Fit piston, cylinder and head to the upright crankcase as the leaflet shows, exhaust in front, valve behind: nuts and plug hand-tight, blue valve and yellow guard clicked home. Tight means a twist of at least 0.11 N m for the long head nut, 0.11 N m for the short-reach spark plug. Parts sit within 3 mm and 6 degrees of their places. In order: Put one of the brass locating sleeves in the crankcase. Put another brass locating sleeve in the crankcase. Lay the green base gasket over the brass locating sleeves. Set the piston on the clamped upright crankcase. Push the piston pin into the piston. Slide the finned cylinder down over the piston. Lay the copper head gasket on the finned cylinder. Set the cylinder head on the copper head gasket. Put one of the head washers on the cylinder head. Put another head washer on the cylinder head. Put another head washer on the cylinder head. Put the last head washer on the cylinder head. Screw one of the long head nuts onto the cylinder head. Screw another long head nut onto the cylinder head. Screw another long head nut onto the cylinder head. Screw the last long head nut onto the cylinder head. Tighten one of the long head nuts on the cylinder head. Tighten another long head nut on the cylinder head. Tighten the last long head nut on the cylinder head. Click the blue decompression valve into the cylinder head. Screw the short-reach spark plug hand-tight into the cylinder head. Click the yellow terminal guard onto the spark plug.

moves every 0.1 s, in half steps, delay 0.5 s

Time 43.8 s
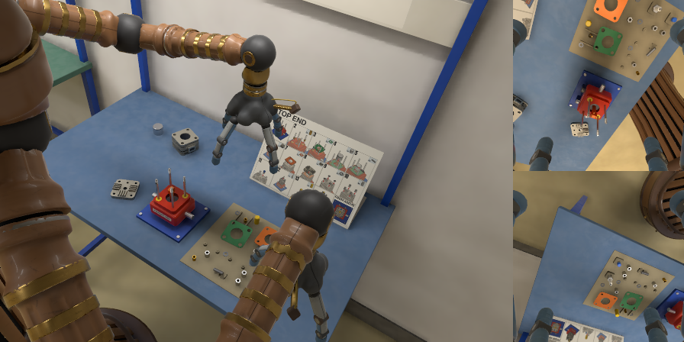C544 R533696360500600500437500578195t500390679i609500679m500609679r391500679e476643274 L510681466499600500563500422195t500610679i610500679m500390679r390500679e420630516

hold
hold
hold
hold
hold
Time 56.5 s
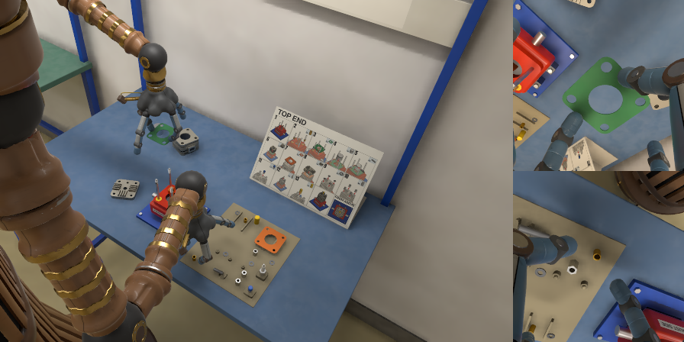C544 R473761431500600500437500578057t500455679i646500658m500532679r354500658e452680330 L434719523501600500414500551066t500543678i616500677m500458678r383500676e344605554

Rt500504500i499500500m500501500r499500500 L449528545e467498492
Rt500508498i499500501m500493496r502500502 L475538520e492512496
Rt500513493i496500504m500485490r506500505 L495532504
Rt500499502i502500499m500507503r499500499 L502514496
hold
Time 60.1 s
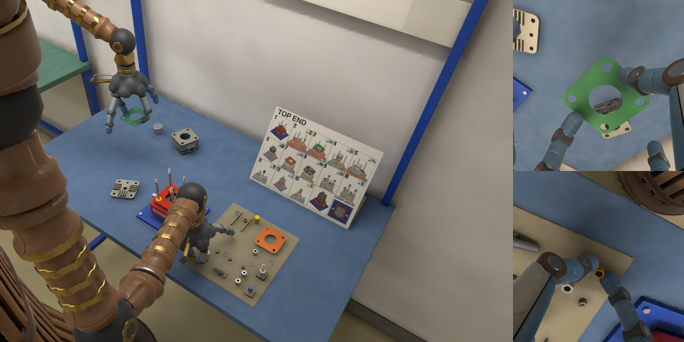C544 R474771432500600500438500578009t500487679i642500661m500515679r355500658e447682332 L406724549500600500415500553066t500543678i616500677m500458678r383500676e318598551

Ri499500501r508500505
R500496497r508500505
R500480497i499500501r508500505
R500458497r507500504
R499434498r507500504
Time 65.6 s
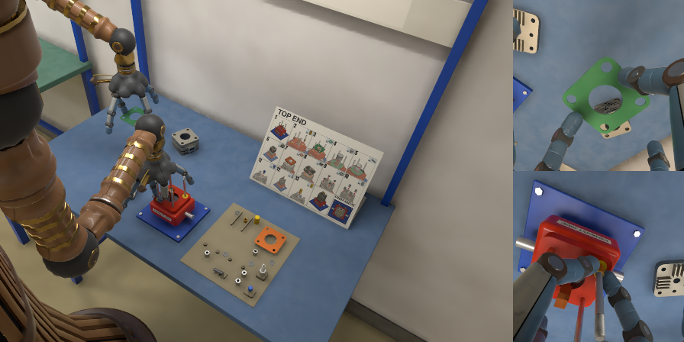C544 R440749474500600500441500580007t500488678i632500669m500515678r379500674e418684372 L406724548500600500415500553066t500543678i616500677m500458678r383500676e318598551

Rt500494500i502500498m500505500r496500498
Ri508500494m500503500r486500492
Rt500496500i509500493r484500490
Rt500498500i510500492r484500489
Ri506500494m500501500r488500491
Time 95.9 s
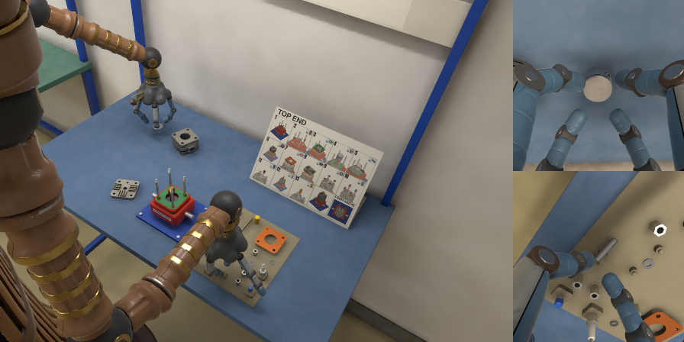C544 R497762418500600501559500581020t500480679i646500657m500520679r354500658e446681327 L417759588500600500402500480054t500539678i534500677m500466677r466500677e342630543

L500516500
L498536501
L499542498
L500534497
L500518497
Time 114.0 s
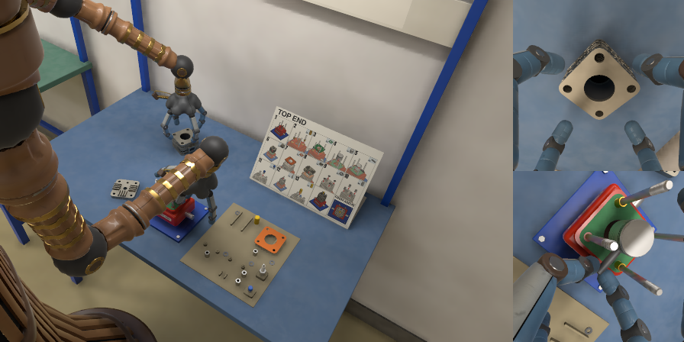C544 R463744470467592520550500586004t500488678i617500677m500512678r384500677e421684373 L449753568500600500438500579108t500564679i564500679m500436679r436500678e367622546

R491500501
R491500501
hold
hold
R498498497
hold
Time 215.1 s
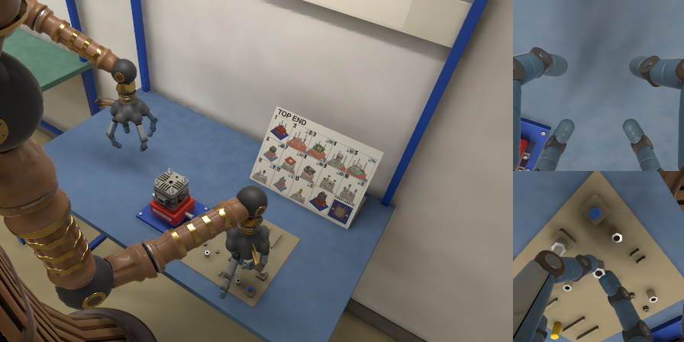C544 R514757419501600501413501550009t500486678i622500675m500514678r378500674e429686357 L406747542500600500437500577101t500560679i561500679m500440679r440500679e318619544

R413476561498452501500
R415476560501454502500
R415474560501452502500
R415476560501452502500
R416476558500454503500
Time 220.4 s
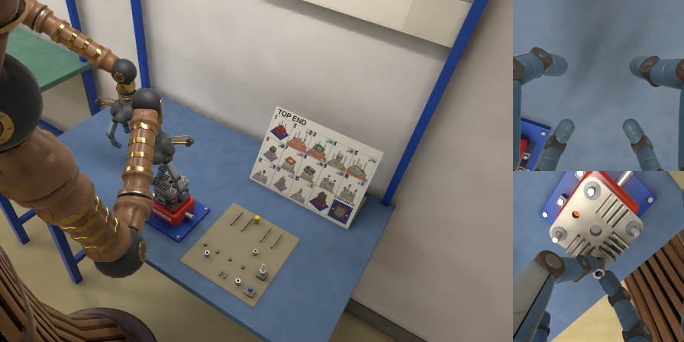C544 R440728475500600500438500421009t500486678i621500675m500515678r384500677e443683373 L406747542500600500437500577101t500560679i561500679m500440679r440500679e318619544

R498502497500598500500
R496502495500596500500
R496502495500594500500
R498502497500594500500
R499502496501594502500
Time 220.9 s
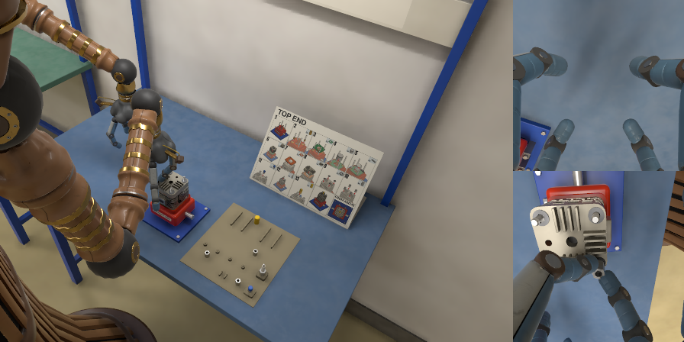C544 R440729475500600500400500492008t500486678i621500675m500514678r384500677e439683373 L406747542500600500437500577101t500560679i561500679m500440679r440500679e319619544

R499500496501594502500
R498500497500594500500
R498502497500594500500
R498500497501594502500
R498500497501594502500
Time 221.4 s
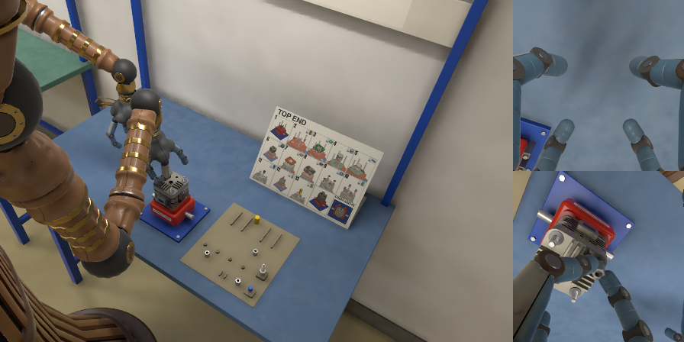C544 R440729475501600500433500574008t500486678i621500675m500514678r384500677e436684373 L406747542500600500437500577101t500560679i561500679m500440679r440500679e319619544

R498500497500592500500
R499500496500592500500
R499500496500594500500
R498500497501594502500
R499500496503594500500
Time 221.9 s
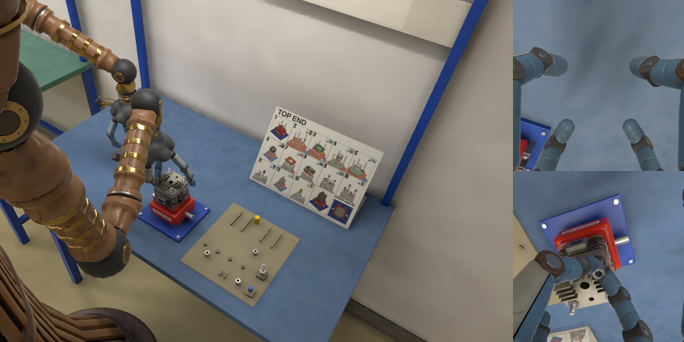C544 R440729475500600500517500599008t500486678i621500675m500514678r384500677e434684373 L406747542500600500437500577101t500560679i561500679m500440679r440500679e319619544

R499500496500594500500
R498500497500594500500
R499500498500594500500
R499500496501594502500
R499500496503594500500
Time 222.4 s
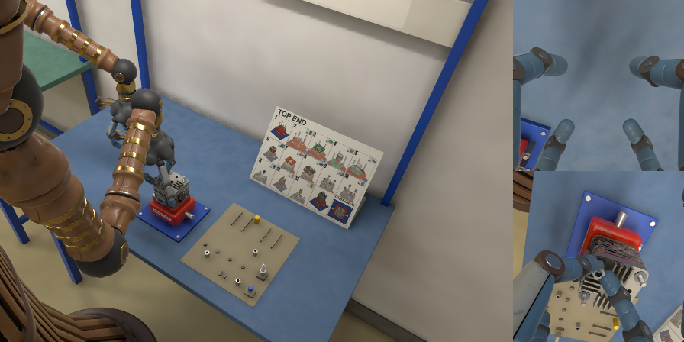C544 R440729475500600500588500548008t500486678i621500675m500515678r384500677e433684373 L406747542500600500437500577101t500560679i561500679m500440679r440500679e318619544

R499500496502592499500
R500500497500592500500i499500500m497486492
R500500497500580500500
R500500497500562500500t500508496i499500500m497488494
R499500496500538500500t500503498m500495497
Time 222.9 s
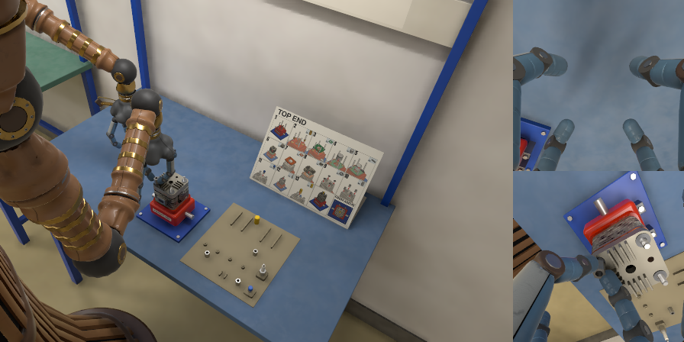C544 R440729474500600500592500460008t500486678i621500675m501514678r384500677e432684373 L406747542500600500437500577101t500560679i561500679m500440679r440500679e318619544

Rt500499500i501500500m501500500
Rt500499500m501501500
Rt500499500m500502500
Rt500498500m500503500
Rt500497499m500504500
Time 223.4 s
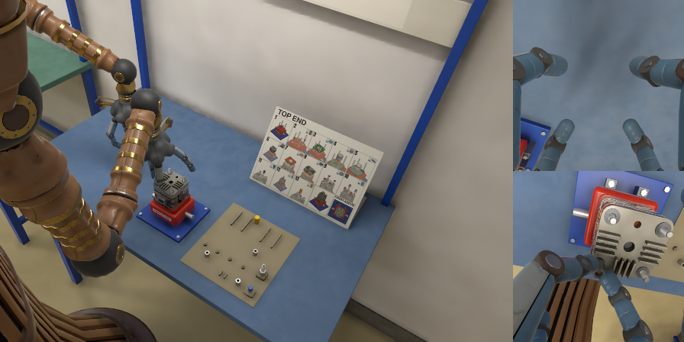C544 R440729475500600500542500409009t500486678i619500676m501514678r384500677e431684373 L406747542500600500437500577101t500560679i561500679m500440679r440500679e318619544

Rt500497499m500505500
hold
Rm500504501
R500498497500498500500m500504501
R500498497500468500500
R500498497500430500500
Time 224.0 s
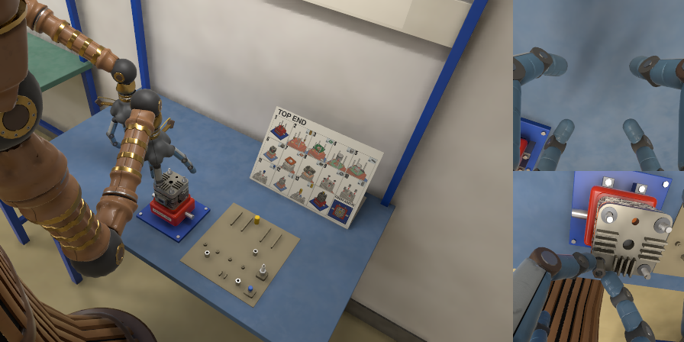C544 R439729474500600500539500408016t500482678i621500675m502517678r384500677e431684373 L406747542500600500437500577101t500560679i561500679m500440679r440500679e319619544

R500496497500410500500m501502501
R500496497500406500500m501501501
R499496496500408500500i507500496m500499501r491500496
R498498497500408500500t500499501i514500491m499498501r483500491
R499498498500406500500i515500490m498498500r479500487
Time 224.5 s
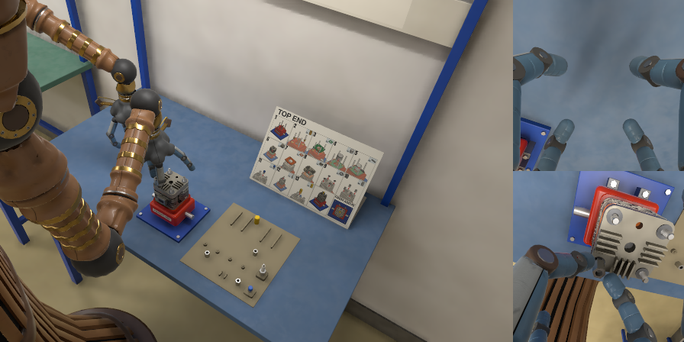C544 R439729474500600500555500416021t500480678i621500675m501521678r384500677e431684373 L406747542500600500437500577101t500560679i561500679m500440679r440500679e319619544

R500498497500406500500i515500490r481500487e515498504
R499500496500408500500i512500491r487500490
R502500496500408500500i509500493r492500493
R498498497500406500500i505500495r496500497
R500498497500408500500i503500497r497500497
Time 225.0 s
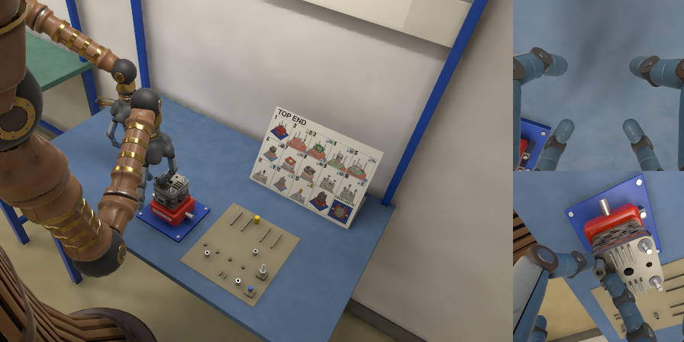C544 R439728474501600500598499482022t500480678i626500672m502522679r376500674e432684373 L406747542500600500437500577101t500560679i561500679m500440679r440500679e319619544

R500498497500408500500r495500496
R500498497500408500500
R498498497499406498500i503500497
R500500497499406498500
R500500497500408500500i503500497
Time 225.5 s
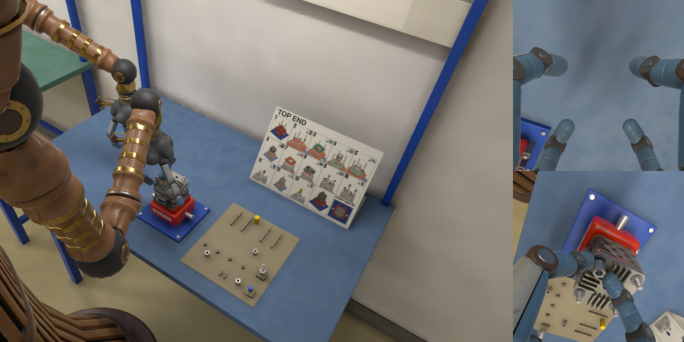C544 R440728474500600500575499566021t500479679i645500659m500520679r359500662e433684373 L406747542500600500437500577101t500560679i561500679m500440679r440500679e319619544

R500498497500408500500i503500497
R499498496500406500500i503500497
R499498496500406500500i503500497
R500498497500404500500i503500497
R500498497500404500500i503500497
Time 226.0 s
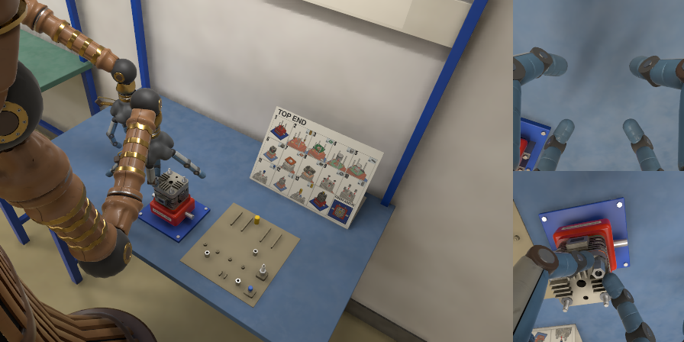C544 R440728475500600500486500599021t500479679i641500662m500520679r354500658e435684373 L406747542500600500437500577101t500560679i561500679m500440679r440500679e318619544

R499500496502404499500
R498500497502402499500i505500496e520496503
R498498497500402500500i506500495
R502498496499404498500
R500500497500404500500i505500496
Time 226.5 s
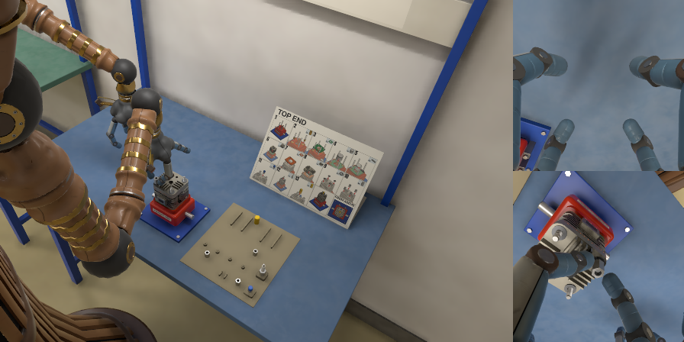C544 R440728475500600500413500549021t500479679i638500665m500520679r354500658e436684373 L406747542500600500437500577101t500560679i561500679m500440679r440500679e318619544

R500498497500410500500i505500496
R499498496500420500500i505500496
R499498496500446500500i503500497
R500500497500478500500
Ri502500498
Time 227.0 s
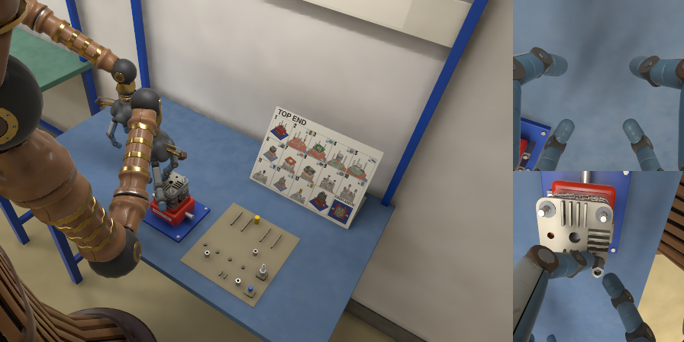C544 R440728475500600500409500459021t500479679i640500663m500520679r354500657e440683373 L406747542500600500437500577101t500560679i561500679m500440679r440500679e318619544

R499498496
R499498496
R499500496
R499502496t500501500m500499500
R499502496t500505500m500495500
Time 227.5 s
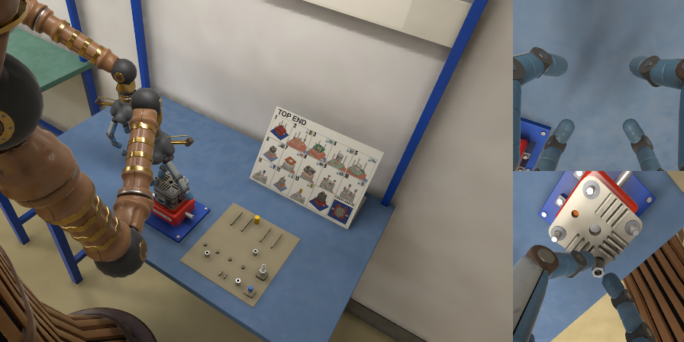C544 R440728475500600500440500420021t500479679i645500658m500520679r354500658e443683373 L406747542500600500437500577101t500560679i561500679m500440679r440500679e318619544

hold
Rt500505500m500495500
Rt500499500m500494500
Rt500499500m500494500
Rt500502500m500498499
Rt500506498i497500502m500493495r503500502
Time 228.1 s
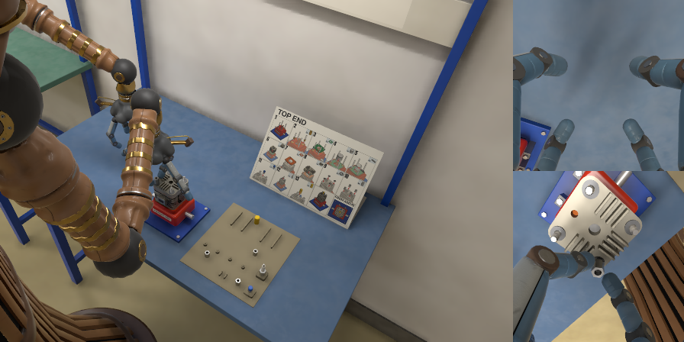C544 R439728474500600500440500420018t500481679i646500658m500519679r354500657e443683373 L406747542500600500437500577101t500560679i561500679m500440679r440500679e318619544

Rt500510495i493500506m500488492r507500506
Rt500512494i492500506m500485491r508500506
Rt500511494i492500506r508500506
R499498496500516500500i492500506r508500506
R499498496503544500500i492500505r508500505
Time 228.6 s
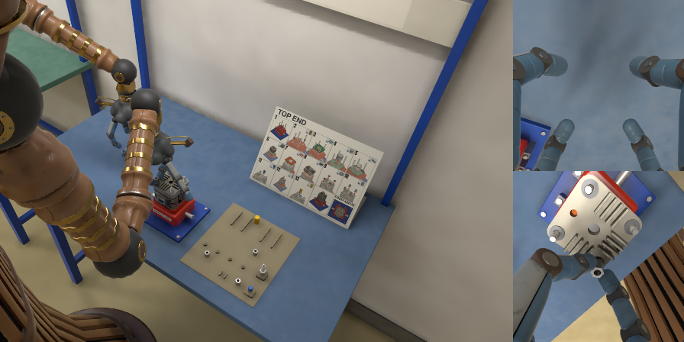C544 R439729474500600500440500420010t500483679i646500658m500513680r354500657e443683373 L406747542500600500437500577101t500560679i561500679m500440679r440500679e318619544

R499498496503568500500i492500505r508500505
R499498496500586500500i492500505r508500505
R499500496498596501500i492500505r508500505
R499498496500598500500i492500505m500486492r508500505
R499498496500598500500i491500504r509500504
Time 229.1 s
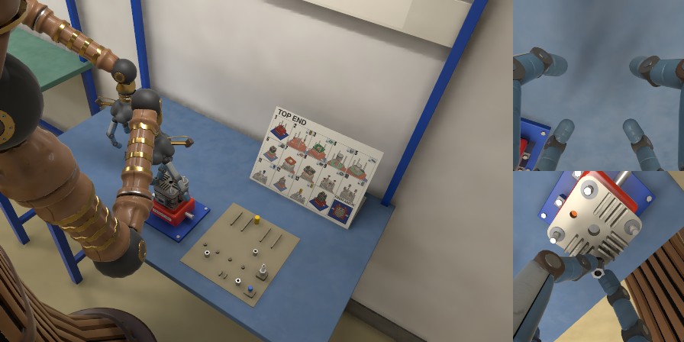C544 R439729474500600500436500423009t500485679i636500665m500513679r364500665e442683373 L406747542500600500437500577101t500560679i561500679m500440679r440500679e318619544

R499498496500596500500i492500504r507500504
R499498496500594500500
R499498496501594502500
R499498496501594502500
R499498496500594500500
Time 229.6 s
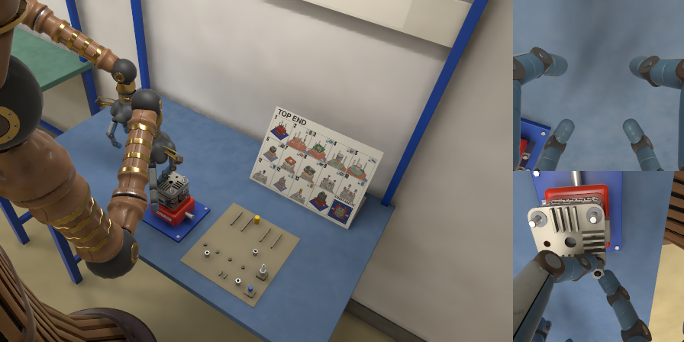C544 R439729475500600500400500493009t500485679i624500673m499513679r376500673e438683372 L406747542500600500437500577101t500560679i561500679m500440679r440500679e318619544

R499498496500594500500
R499498496500594500500m502486491
R499498496500594500500
R499498496501594502500
R499498496501594502500
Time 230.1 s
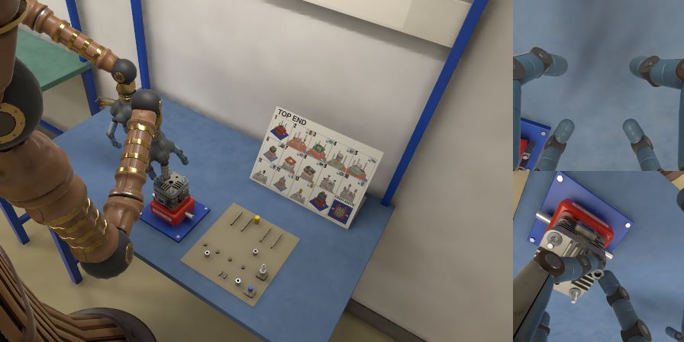C544 R439729475500600501434499575009t500485679i616500677m499514679r383500677e436684372 L406747542500600500437500577101t500560679i561500679m500440679r440500679e318619544

R499498496500594500500
R498498497500592500500
R498498497501592502500m499485492
R498498497501594502500
R499498496500594500500
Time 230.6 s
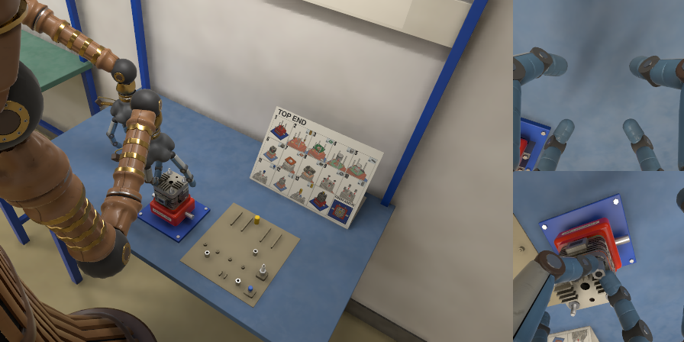C544 R440729474500600500519500598009t500486678i616500677m500515679r383500677e434684373 L406747542500600500437500577101t500560679i561500679m500440679r440500679e318619544

R499498496500594500500
R498498497501594502500
R499496496501594502500
R499496496500594500500m497484491
R499498496500594500500
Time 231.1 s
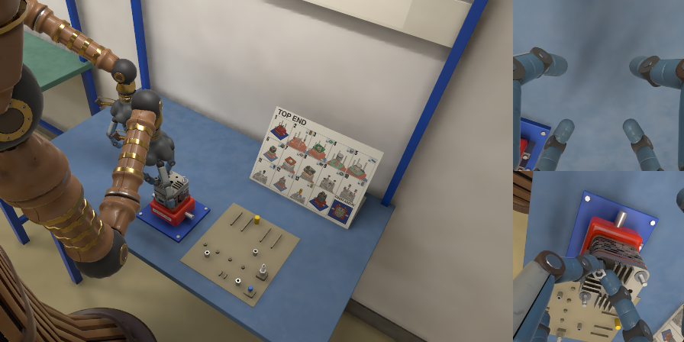C544 R440729474500600500589500546009t500486678i616500677m501515679r383500677e433684373 L406747542500600500437500577101t500560679i561500679m500440679r440500679e318619544

R499498496500594500500
R499496496500586500500
R499496496500570500500
R499498496502546499500t500506497m498492496
R499498496502520499500t500501500m500499500
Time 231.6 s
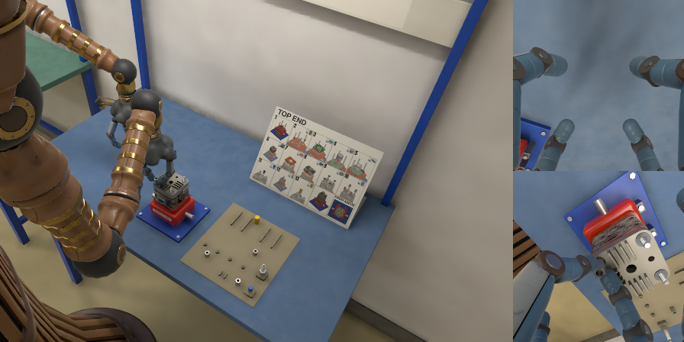C544 R439729474500600500591500458009t500486678i616500677m502515679r383500677e432684373 L406747542500600500437500577101t500560679i561500679m500440679r440500679e318619544

Rt500499500m500501500
R499498496500500500500t500499500m500502500
Rt500498499m500503500
Rt500498499m500503500
Rt500496499i511500494m499506500r489500494
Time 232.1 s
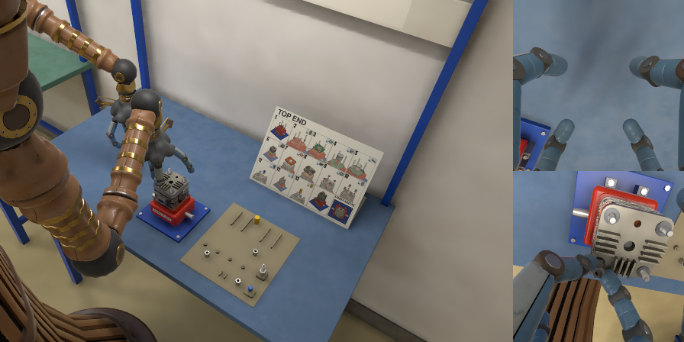C544 R439729474500600500541500409009t500485679i616500677m501514679r383500677e431684373 L406747542500600500437500577101t500560679i561500679m500440679r440500679e318619544

Ri519500489m498507500r483500490
Rt500498500i520500488m498507500r479500487
Ri519500488r484500489
R500498497500482500500i513500491m499504501r487500490
R500496497500444500500i508500493m500504502
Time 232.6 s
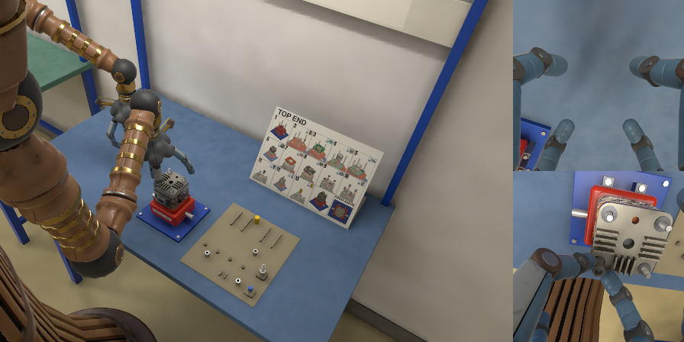C544 R439729474500600500539500408014t500482679i616500677m502516679r383500677e431684373 L406747542500600500437500577101t500560679i561500679m500440679r440500679e319619544

R500496497500416500500i504500496m500502502r495500495
R500496497500408500500m500500501
R500496497500408500500m501498500
R498498497500406500500m501497500
R498498497500406500500e512498503
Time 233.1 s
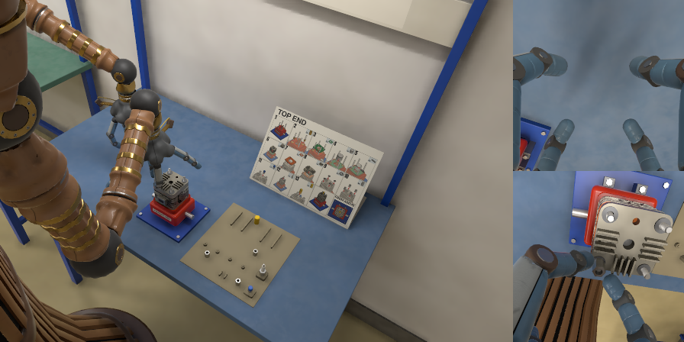C544 R439729474500600500544500410023t500479679i642500661m499522678r360500662e431684373 L406747542500600500437500577101t500560679i561500679m500440679r440500679e319619544

R500498497500408500500m500498500r499500500
R502498496500408500500
R499500496500408500500
R498500497500408500500
R498500497500406500500
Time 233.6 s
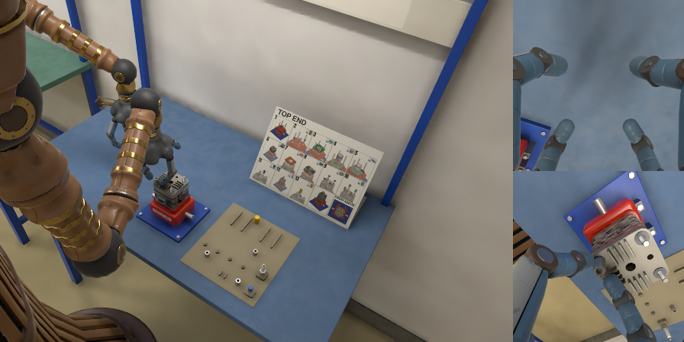C544 R439728474500600500597500475024t500479679i645500657m500523679r355500658e432684373 L406747542500600500437500577101t500560679i561500679m500440679r440500679e319619544

R500498497500408500500
R500498497500408500500
R500498497500408500500
R500498497502408499500
R500498497500406497500
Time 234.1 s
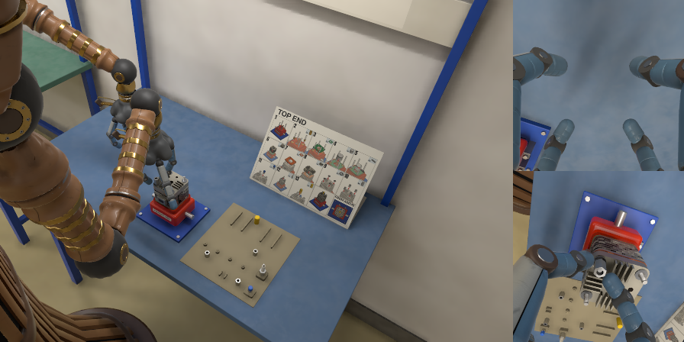C544 R439728474500600500580500560022t500479679i645500657m500521679r354500657e433684373 L406747542500600500437500577101t500560679i561500679m500440679r440500679e319619544

R499500496499406498500
R498500497500408500500
R500498497500406500500e518498504
R500498497500404500500
R500498497500404500500
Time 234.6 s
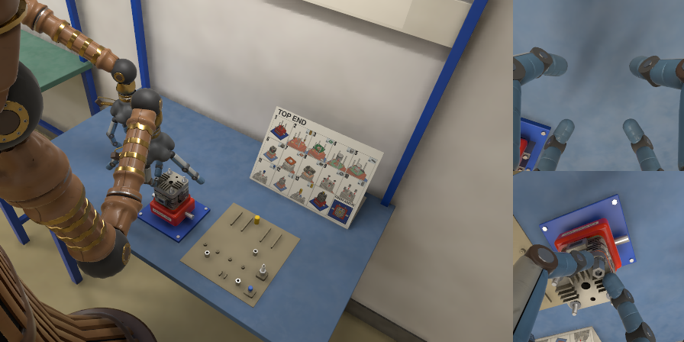C544 R439728474500600501503499600022t500479679i645500657m500521679r354500657e434684373 L406747542500600500437500577101t500560679i561500679m500440679r440500679e319619544

R498498497500404500500
R499498496502404499500
R499500496502402499500
R499500496499402498500
R500498497499404498500
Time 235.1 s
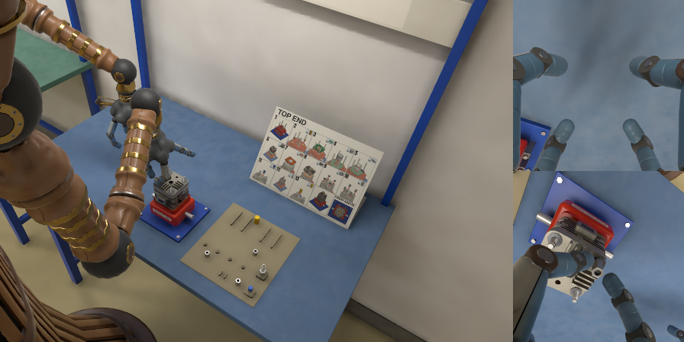C544 R440728474500600500423500563022t500479679i645500657m500521679r354500657e437684373 L406747542500600500437500577101t500560679i561500679m500440679r440500679e319619544

R500498497500406500500
R500498497500416500500
R499498496500434500500e521496502
R499498496500466500500
hold
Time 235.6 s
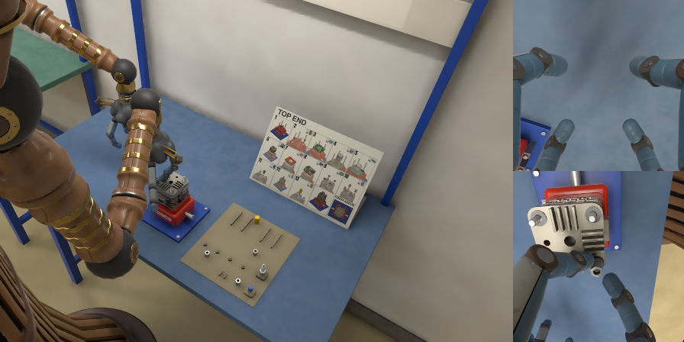C544 R439728474500600500401500484022t500479679i645500657m500521679r354500657e439683373 L406747542500600500437500577101t500560679i561500679m500440679r440500679e318619544

R500500497501500502500
hold
hold
R499500496
R499502496t500502500m500497500
